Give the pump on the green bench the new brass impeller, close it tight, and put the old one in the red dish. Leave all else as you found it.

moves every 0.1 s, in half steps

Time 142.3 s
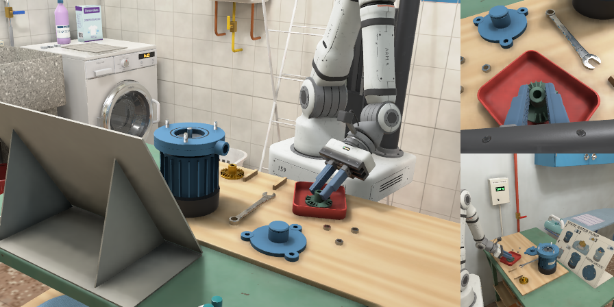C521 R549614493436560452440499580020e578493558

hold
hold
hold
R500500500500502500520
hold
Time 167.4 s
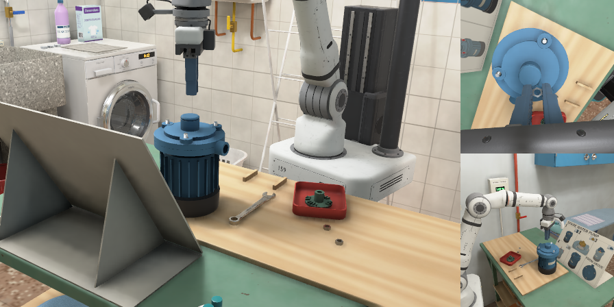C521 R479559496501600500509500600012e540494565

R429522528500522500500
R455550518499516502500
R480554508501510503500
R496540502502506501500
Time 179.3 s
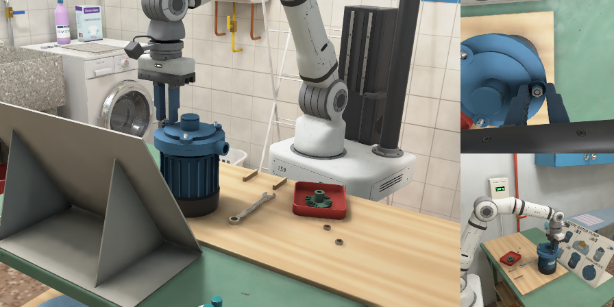C521 R468576500500600500411500546021e533498563

R500500500500390500500
R500500500500376500500
R500500500500376500500
R502498501500376500500
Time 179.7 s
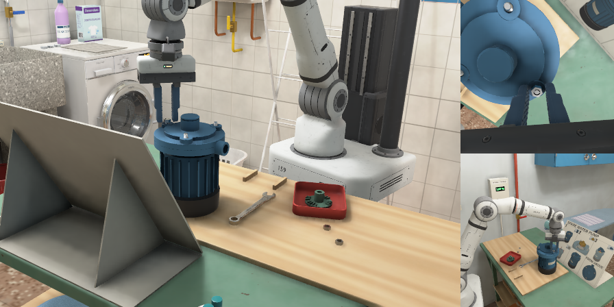C521 R468576500500600500407500464021e533498563

R502500501500374500500
R500500500498374499500
R500500500498376499500
R499498502500376500500
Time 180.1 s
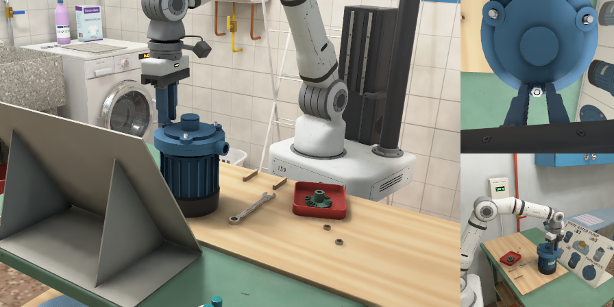C521 R468576500500600500467500405021e533497564

R500498500500374500500
R500500500500374500500
R500502500500374500500
R502500501500376500500
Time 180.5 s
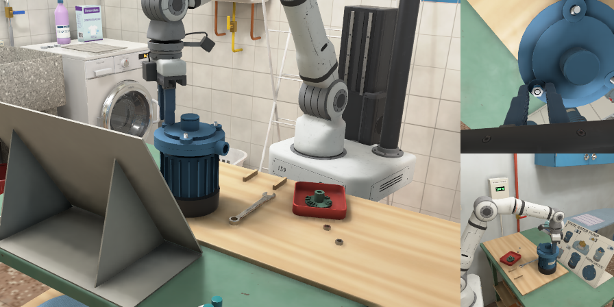C521 R468576500500600500552500415021e533498563

R502498501500376500500
R500498500500376500500
R500500500500374500500
R500500500500374500500
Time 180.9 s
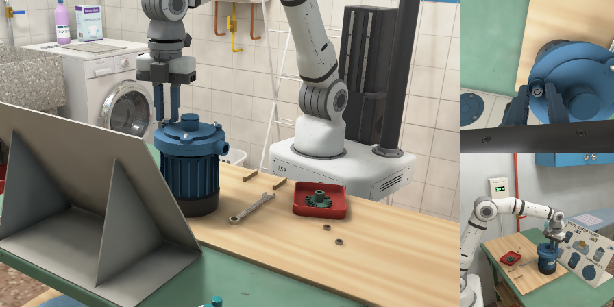C521 R468576500500600500599500485021e533498563

R500500500500374500500
R500500500500376500500
R500500500500376500500
R500500500500374500500
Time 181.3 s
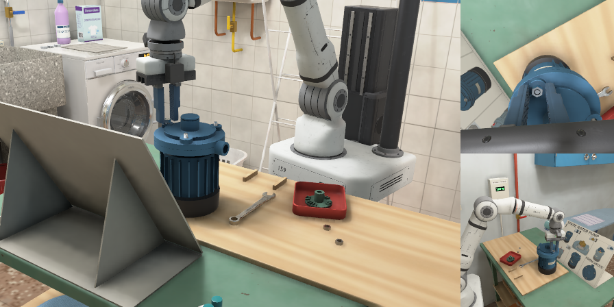C521 R468576500500600500575500566021e533498563

R500498500498374499500
R500498500498374499500
R500500500500402500500
R500500500500448500500
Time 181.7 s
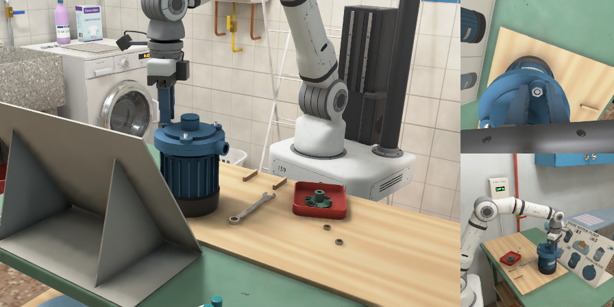C521 R468576500500600501510499600021e533498563

hold
hold
hold
R500500500499500502479
hold
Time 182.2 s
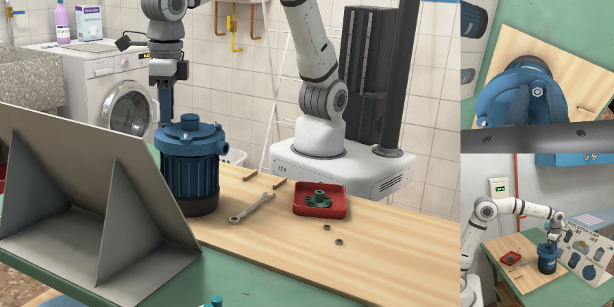C521 R468576500500600500508500600021e533498563

R502500501500500500500
hold
hold
hold
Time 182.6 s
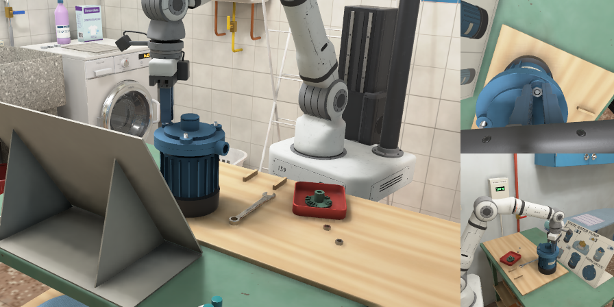C521 R468576500500600500507500600012e533498563

R500500500500508500500
R500500500500548500500
R500500500500594500500
R500500500500620500500
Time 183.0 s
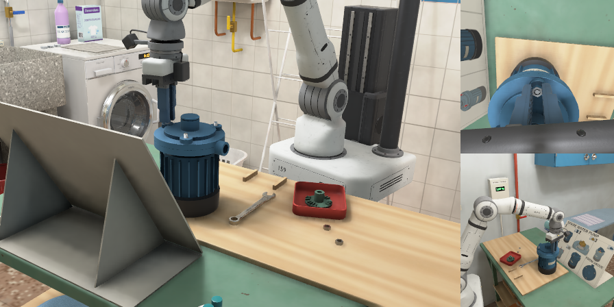C521 R468576500500600500548500588012e533498563

R500500500500624500500
R500500500500624500500
R500500500501624498500
R500500500501626498500
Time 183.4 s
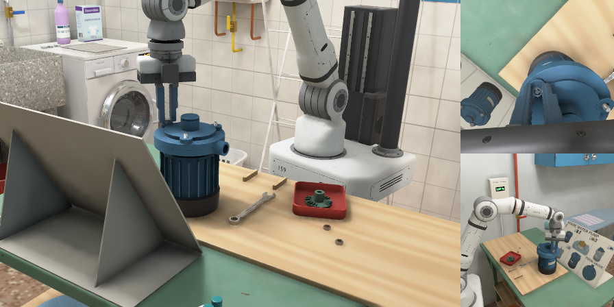C521 R468576500500600500598500520012e533498563

R500500500500626500500
R500500500500624500500
R500500500500624500500
R500500500501626498500
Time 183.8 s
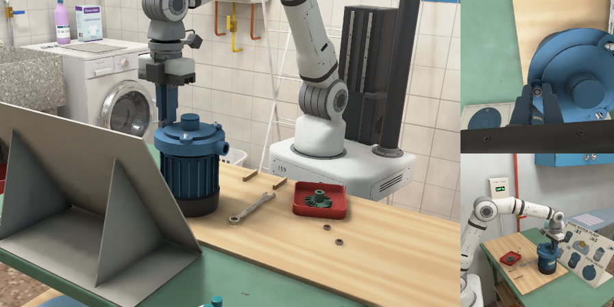C521 R468576500500600500578500438012e533497564

R500500500501626498500
R500500500500624500500
R500500500500624500500
R500500500500626500500
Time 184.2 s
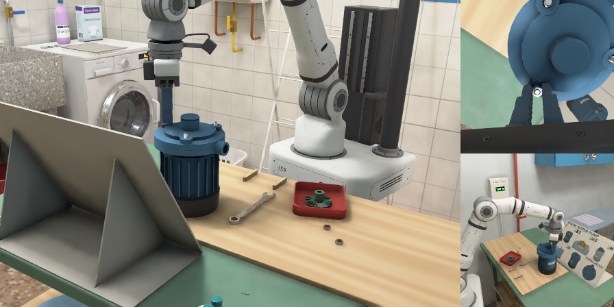C521 R468576500500600500503500400012e533498563

R500500500500626500500
R500500500500626500500
R500500500500624500500
R500500500500624500500
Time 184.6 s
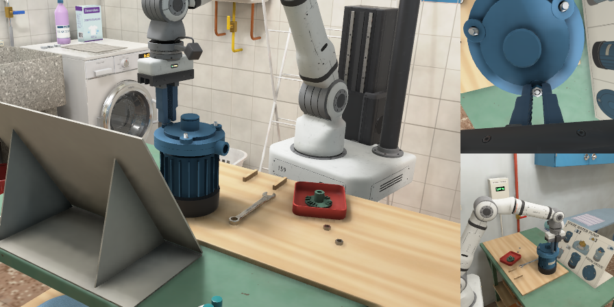C521 R468576500500600500425500433012e533498563

R500500500500626500500
R500500500500626500500
R500500500500626500500
R500500500500624500500
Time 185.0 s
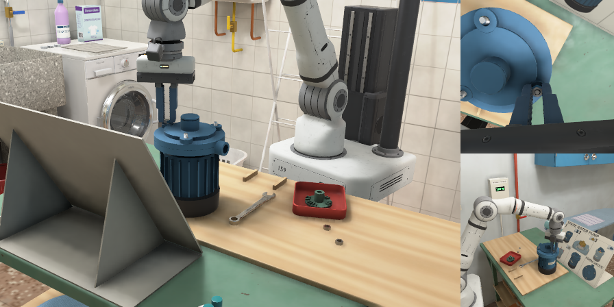C521 R468576500500600500401500515012e533497564

R500500500500616500500
R500500500502576501500
R500500500500532500500
R500500500500506500500
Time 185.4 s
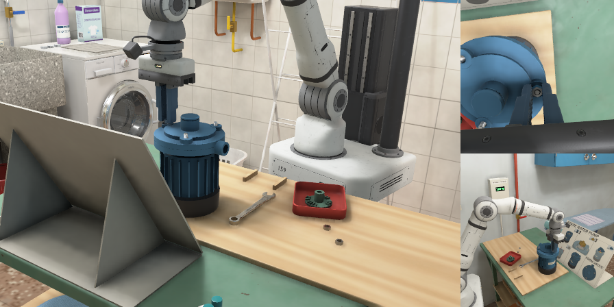C521 R468576500500600500417500556012e533498563

hold
hold
R500500500500500500510
R500500500500500500509
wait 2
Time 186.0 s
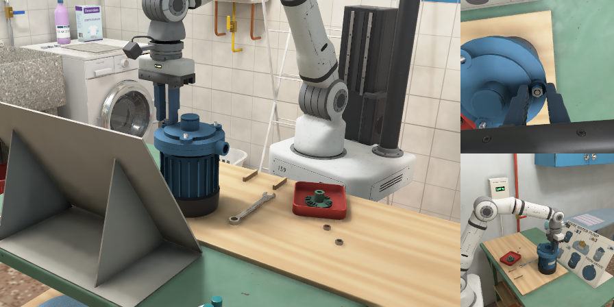C521 R468576500500600500417500556022e533498563

R500498500500474500500
R500498500500428500500
R500500500500390500500
R502500501500376500500
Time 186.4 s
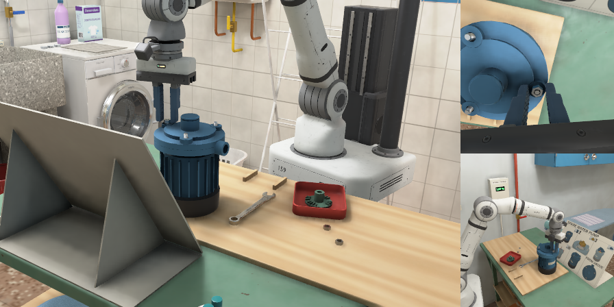C521 R468576500500600500404500528021e533498563

R502500501500376500500
R500498500500376500500
R500500500500374500500
R500500500500374500500
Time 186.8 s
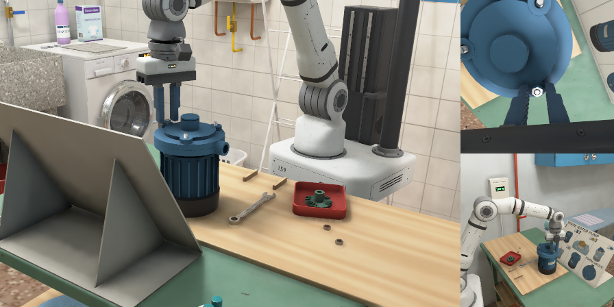C521 R468576500500600500423500436021e533497563

R500500500500374500500
R500498500500376500500
R500500500500376500500
R500500500500374500500
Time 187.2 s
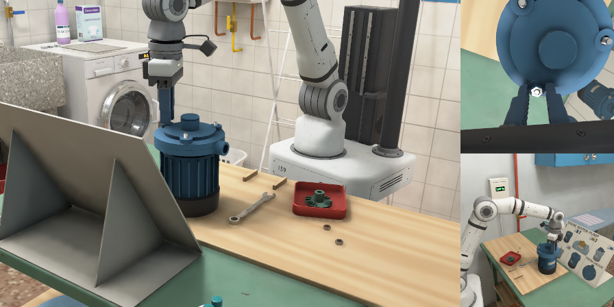C521 R468576500500600500499500400021e533497563

R500500500500374500500
R500500500500376500500
R501500503500376500500
R501500503500374500500
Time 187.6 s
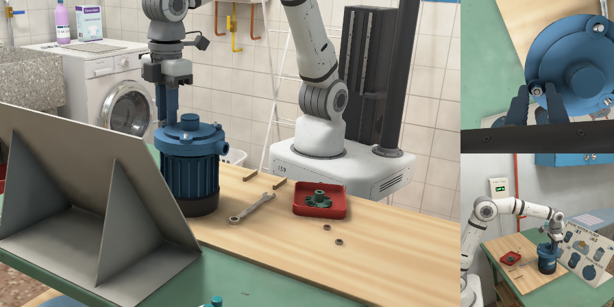C521 R468576500500600500576500435021e533497564

R500498500500374500500
R500498500500374500500
R500500500500376500500
R500500500500376500500
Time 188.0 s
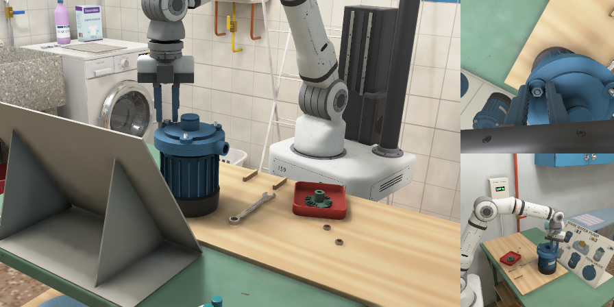C521 R468576500500600500599500517021e533498564

R500500500500376500500
R500500500500374500500
R502500501500374500500
R500500500500374500500
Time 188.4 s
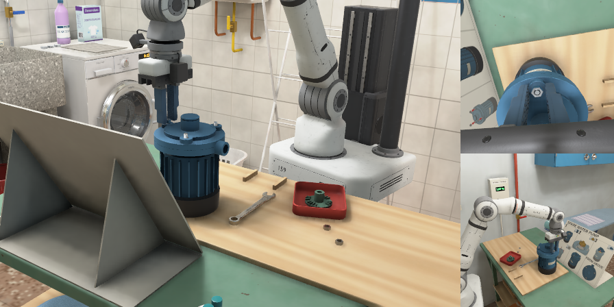C521 R468576500500600500550500587021e533498563

R500498500500402500500
R500498500500448500500
hold
hold
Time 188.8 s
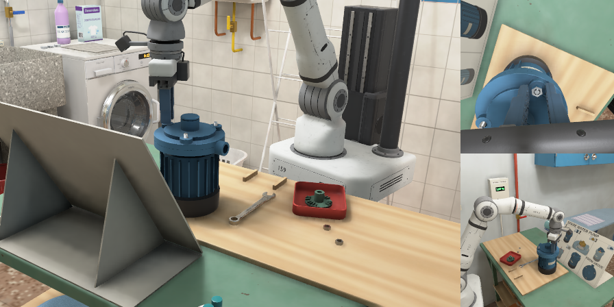C521 R468576500500600501507499600021e533498563

hold
R500500500500500500479
hold
hold
hold
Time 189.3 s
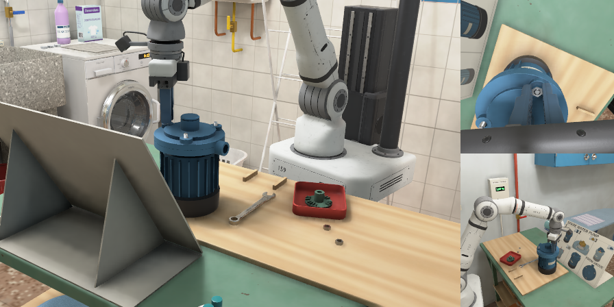C521 R468576500500600501507499600013e533498563

hold
hold
R500500500500526500500
R500500500500572500500
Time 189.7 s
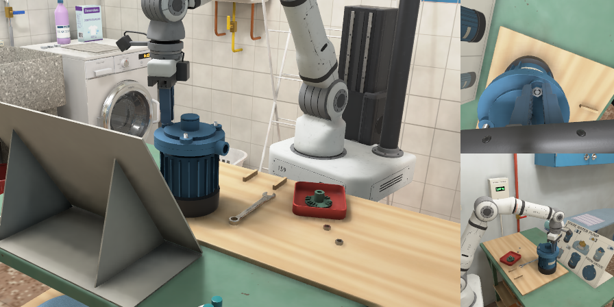C521 R468576500500600501519499598012e533498563

R500500500500610500500
R500500500500624500500
R500500500500624500500
R500500500500624500500
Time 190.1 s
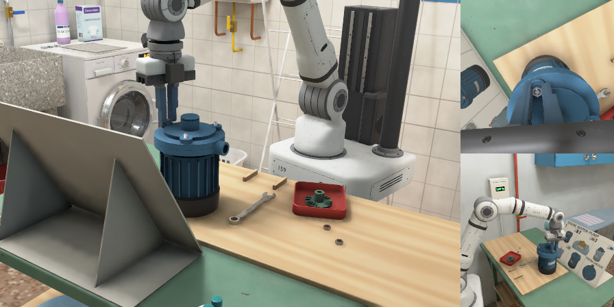C521 R468576500501600500586500551012e533498563

R500500500502624501500
R500500500502626501500
R500500500500626500500
R500500500500626500500
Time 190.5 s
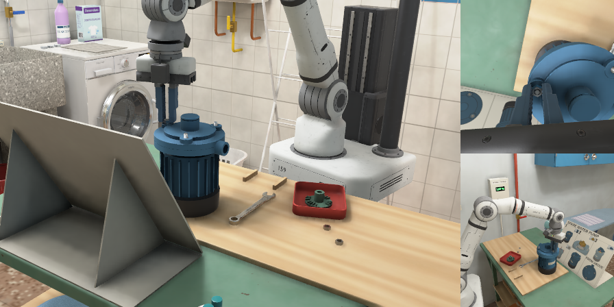C521 R468576500500600500594500466012e533498563

R500500500500624500500
R500500500500624500500
R500500500500626500500
R500500500500626500500
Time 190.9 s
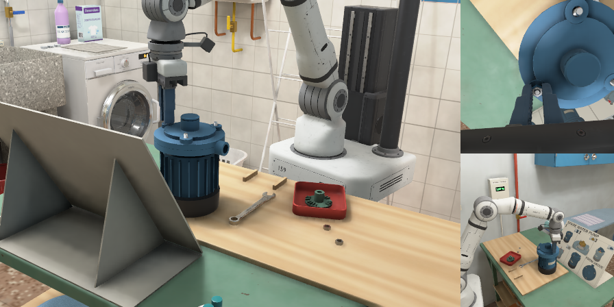C521 R468576500500600500534500406012e533498563

R500500500500624500500
R500500500500624500500
R500500500500626500500
R500500500500626500500
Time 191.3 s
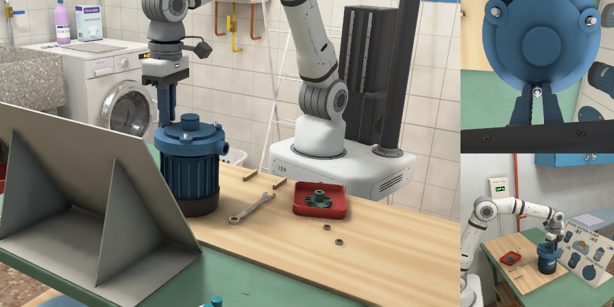C521 R468576500500600500450500413012e533498563

R500500500500626500500
R500500500500624500500
R500500500500624500500
R500500500500624500500
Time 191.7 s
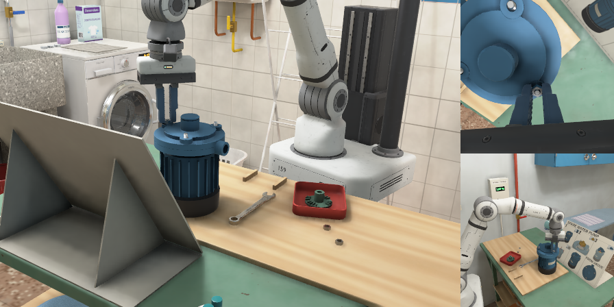C521 R468576500500600500402500482012e533498563

R500500500500626500500
R500500500502626501500
R500500500502600501500
R500500500500552500500
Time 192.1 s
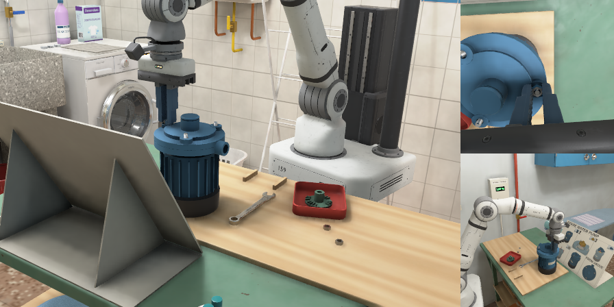C521 R468576500500600500416500554012e533498563

R500500500500516500500
hold
hold
R500500500500500500510
R500500500500500500509
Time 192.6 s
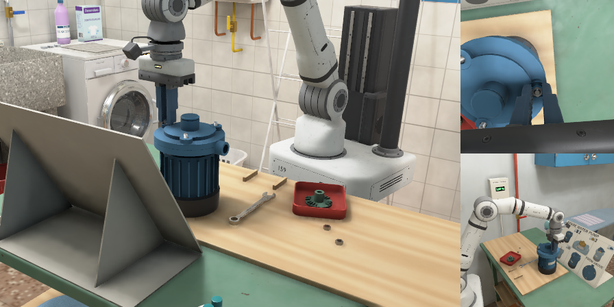C521 R468576500500600500418500557012e533498563

hold
hold
R500500500500492500500
R500500500500450500500
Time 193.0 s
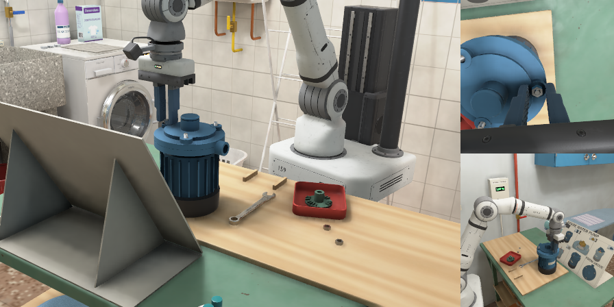C521 R468576500500600500415500553021e533498563

R500500500500406500500
R500498500500380500500
R502498501498376499500
R502498501498376499500
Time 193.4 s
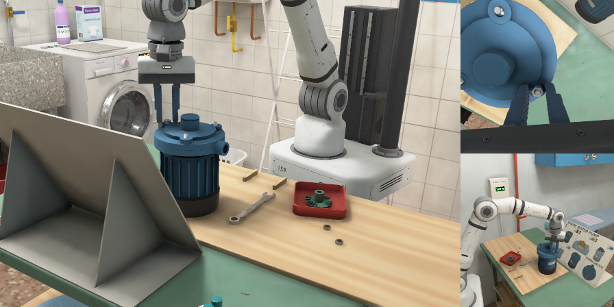C521 R468576500500600500401500485021e533498563

R500500500500376500500
R500500500500374500500
R500500500500374500500
R499500502498374499500
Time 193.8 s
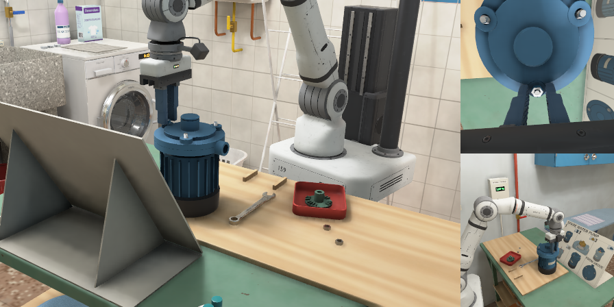C521 R468576500500600500458500409021e533498563

R500500500500376500500
R500500500500376500500
R500500500500374500500
R500498500500374500500
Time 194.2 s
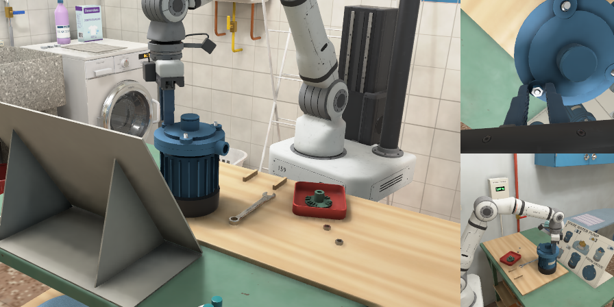C521 R468576500500600500542500409021e533498563

R500500500500374500500
R502500501500376500500
R502500501500376500500
R500498500500376500500
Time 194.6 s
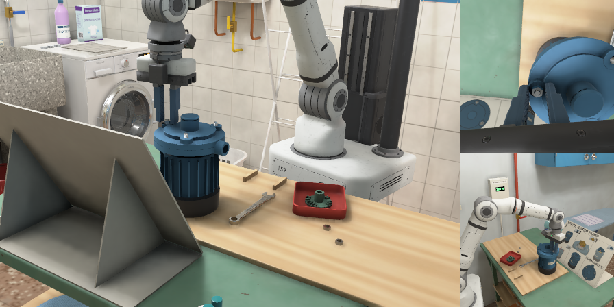C521 R468576500500600500596500474021e533498563

R500498500500374500500
R500500500500374500500
R500500500500374500500
R500500500500376500500
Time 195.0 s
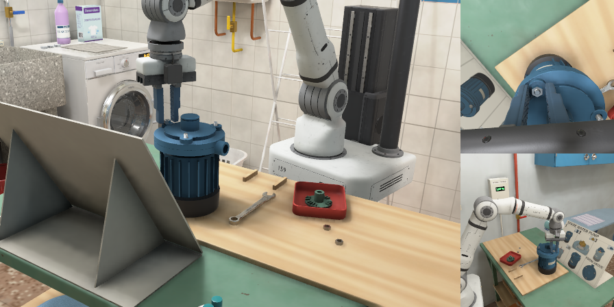C521 R468576500500600500582500557021e533498563

R500500500500376500500
R500500500500374500500
R500500500500382500500
R500500500500424500500
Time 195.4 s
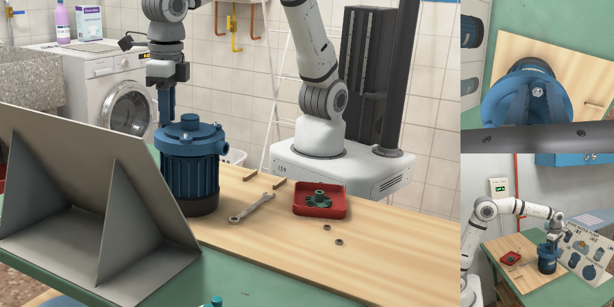C521 R468576500500600500513500599021e533498563

R502500501500468500500
hold
R500498500
hold
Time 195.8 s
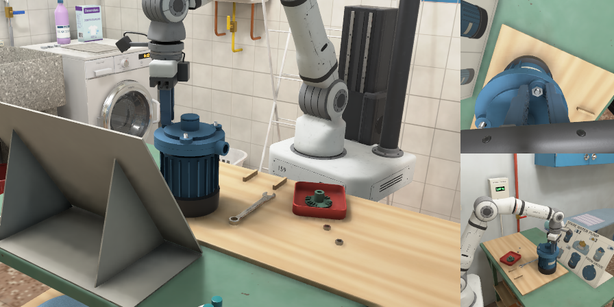C521 R468576500500600500507500600021e533498563

R499500502498502499479
hold
R500500500500500500500
hold
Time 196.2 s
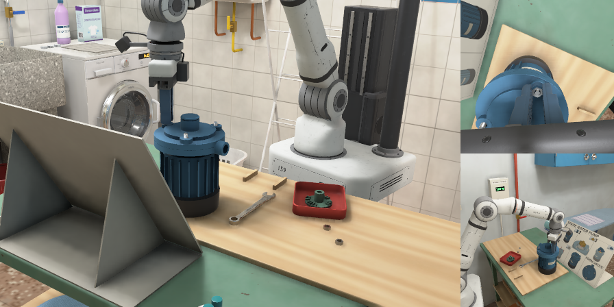C521 R468576500500600500508500600013e533498563

hold
hold
R502498501500526500500
R502498501500572500500
